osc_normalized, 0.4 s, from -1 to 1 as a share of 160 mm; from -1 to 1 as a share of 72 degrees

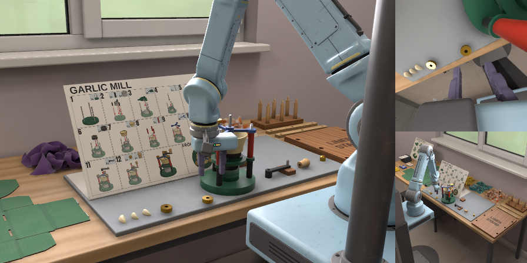R 413 163 860, 0 0 -100, -28 -96 0, 40. Base. Camera -412 693 1252, 81 -50 -29, -52 -85 1

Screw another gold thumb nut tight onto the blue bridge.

[0.003, 0.003, -0.252, -0.002, -0.001, 0.046, -0.12, 0.000, 0.000, 0.000]
